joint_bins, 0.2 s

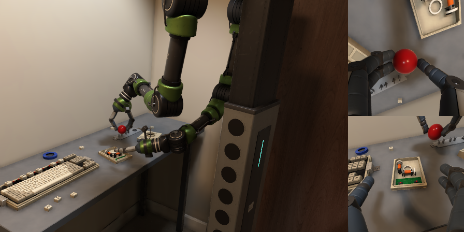R joints -84 3 67 -90 -43 -152, 329 201 884, 94 -4 -34, -4 -100 0, 111, tips 0 -65 145, 12 64 147, -12 64 147. L joints -26 5 92 -39 -93 -97, 491 101 903, 0 -1 -100, 49 87 -1, 36, tips 0 26 145, 12 -27 147, -12 -27 146. Torso joints 748. Base. Camera -537 1038 1417, 58 -76 -30, -78 -62 8

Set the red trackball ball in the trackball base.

128 128 128 128 128 128 226 128 128 128 128 128 128 128 128 128 147 116 139 129 104 161 43 128 128 128 128 128 128 128 128 128 128 128 128 128
